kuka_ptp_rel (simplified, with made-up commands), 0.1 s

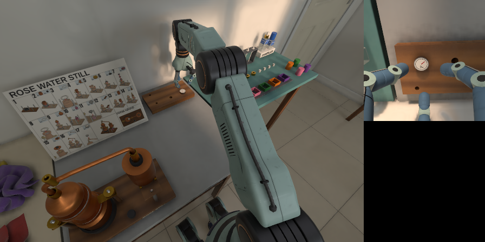R joints 17 47 45 4 77 -75, 621 -186 105, 1 0 -100, 53 85 1, 52, tips 0 -34 146, 29 17 146, -30 17 147. Torso joints 184. Base. Camera 43 170 627, 53 -33 -78, -52 -85 0

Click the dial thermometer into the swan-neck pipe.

PTP_REL {A1 0.06, A2 0.59, A3 0.22, A4 0.12, A5 -0.73, A6 -0.76}
GRIP(52.6)
